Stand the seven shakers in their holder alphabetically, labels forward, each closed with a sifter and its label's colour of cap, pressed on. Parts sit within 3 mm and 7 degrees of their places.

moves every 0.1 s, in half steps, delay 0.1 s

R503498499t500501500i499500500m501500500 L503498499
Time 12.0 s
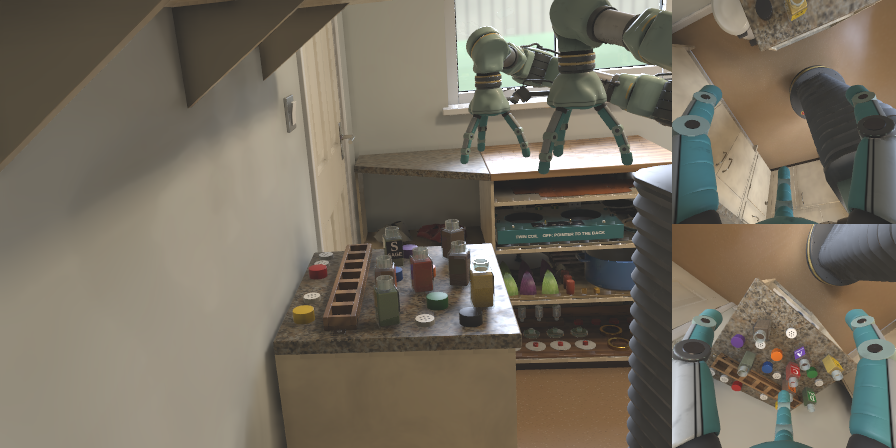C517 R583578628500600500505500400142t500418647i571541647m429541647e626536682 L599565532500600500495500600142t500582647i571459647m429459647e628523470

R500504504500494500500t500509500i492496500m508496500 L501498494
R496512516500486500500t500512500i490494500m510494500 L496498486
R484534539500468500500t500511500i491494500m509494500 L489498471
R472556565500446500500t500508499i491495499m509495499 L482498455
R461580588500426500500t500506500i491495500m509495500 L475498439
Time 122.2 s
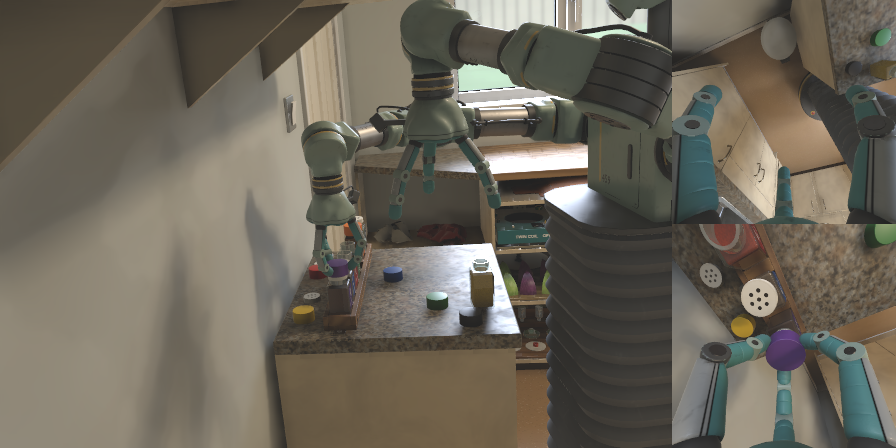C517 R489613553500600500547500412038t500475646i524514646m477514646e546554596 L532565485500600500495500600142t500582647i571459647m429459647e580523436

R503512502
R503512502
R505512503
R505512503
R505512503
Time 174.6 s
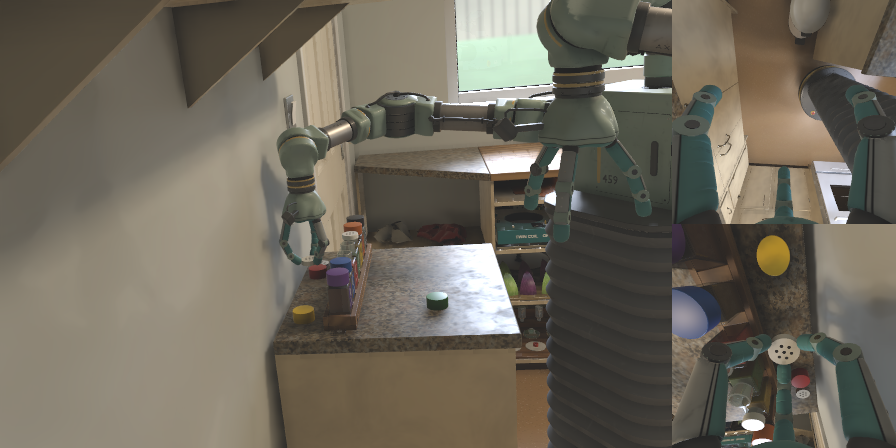C517 R476614587500600500436500576035t500475646i522513647m478513646e533548630 L571565451500600500454500589142t500582647i571459647m429459647e636523427

R602458487500536500500i497497498
R592492488501532498500
R568506490500524500500
R538508494498514499500
hold
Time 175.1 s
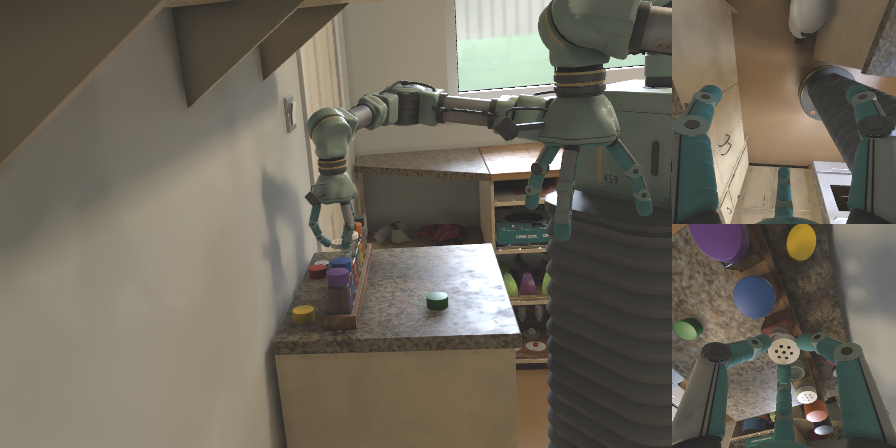C517 R492610585499600500452499588035t500475646i522512646m478513646e537547640 L571565451500600500454500589142t500582647i571459647m429459647e636523427

hold
R503498499501500498500
hold
hold
hold
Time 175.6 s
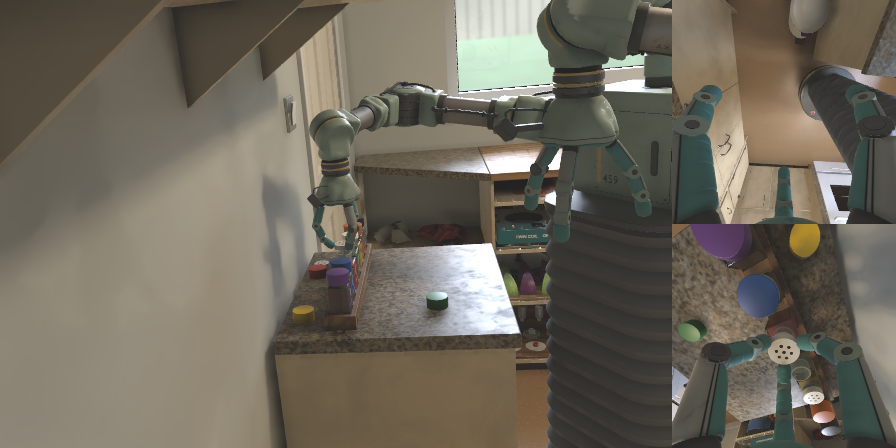C517 R493611585500600500453500588035t500475646i522512646m478513646e537547640 L571565451500600500454500589142t500582647i571459647m429459647e636523427

R503498499
R503502499
R503506499
R503510499
R503512499
R503512499499500502500
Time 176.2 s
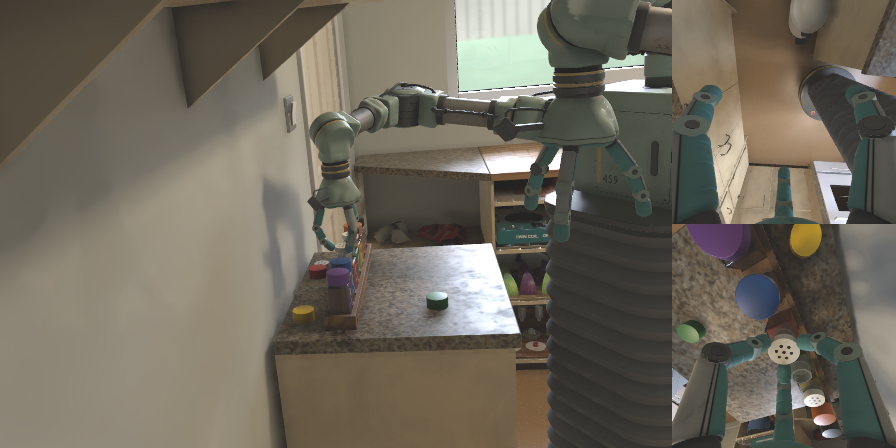C517 R493613585500600500453500588035t500475646i522512646m478513646e537548640 L571565451500600500454500589142t500582647i571459647m429459647e636523427

R503510499
R504510500
R504512500
hold
R502504501i496499499m503498499
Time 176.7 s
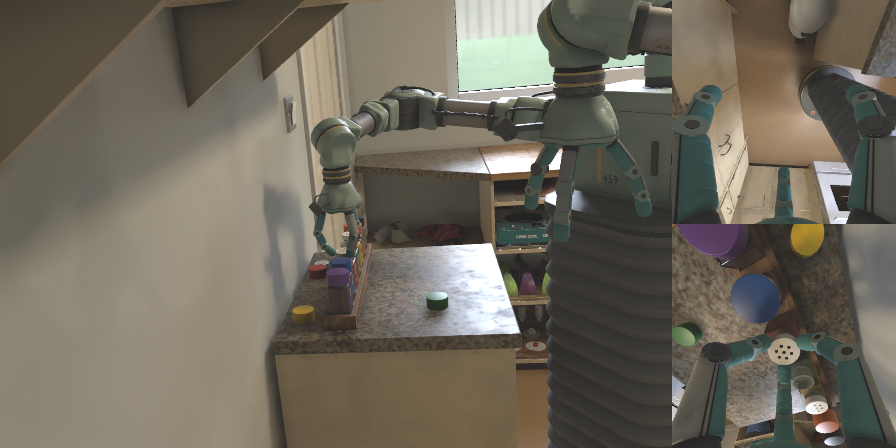C517 R493616585500600500453500588035t500475646i522512646m478513646e537549640 L571565451500600500454500589142t500582647i571459647m429459647e636523427

hold
hold
Rt500502499i497499499m502498499
R503496499t500501500i499499500m501500500
Rt500499500i501500500m499501500
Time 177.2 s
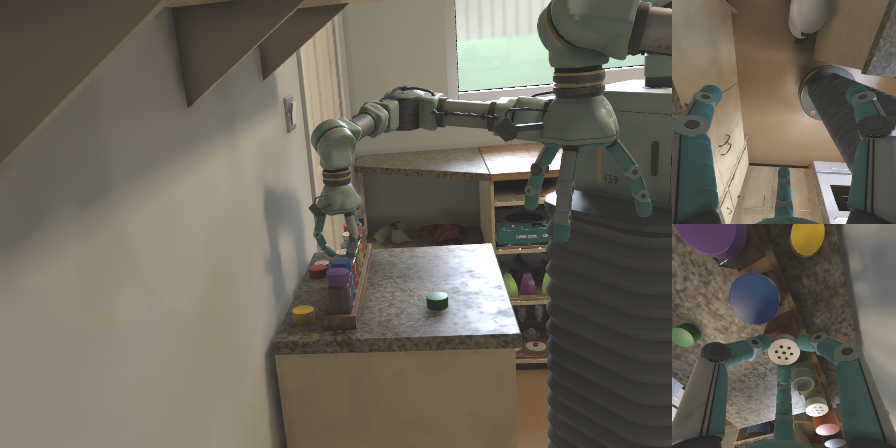C517 R493616585500600500453500588036t500474646i522513646m477513646e537550640 L571565451500600500454500589142t500582647i571459647m429459647e636523427

R503492499t500497500i502501500m498501500
R503476499t500496500i503502500m497502500
R501460498t500495500i504502500m496502500
R495458493500496500500t500493500i506503500m495503500
R483468481500492500500i505503500
R458482457500482500500i504502500m497502500
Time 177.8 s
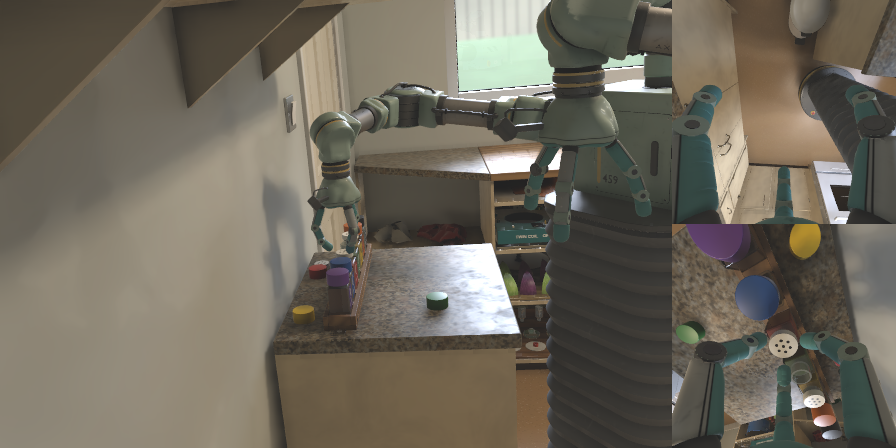C517 R492610584500600500452500588048t500467646i527516646m472516646e536547639 L571565451500600500454500589142t500582647i571459647m429459647e636523427

R432490433500474500500
R411496414500464500500
R402500405502462501500
R416508417502466501500
R437518436501474503500
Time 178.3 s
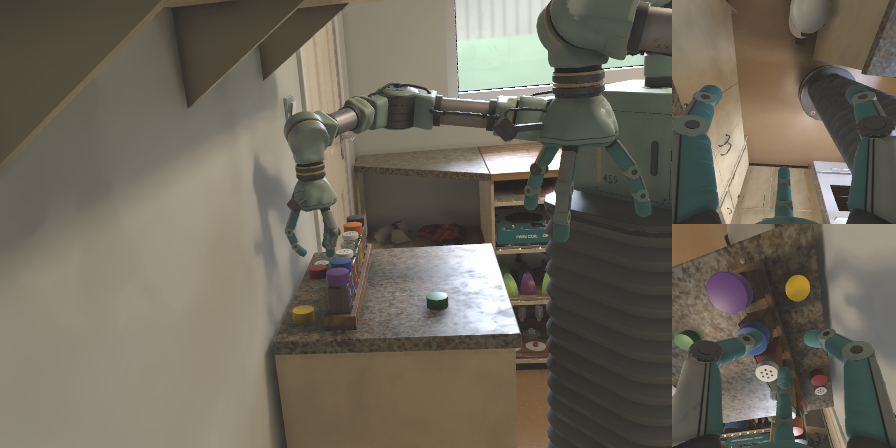C517 R476609569501600500435500576053t500465646i530517646m470517646e529546612 L571565451500600500454500589142t500582647i571459647m429459647e636523427

R464528463499484502500
R482536483499490502500
R494544494499496502500
R500548500
R502552501
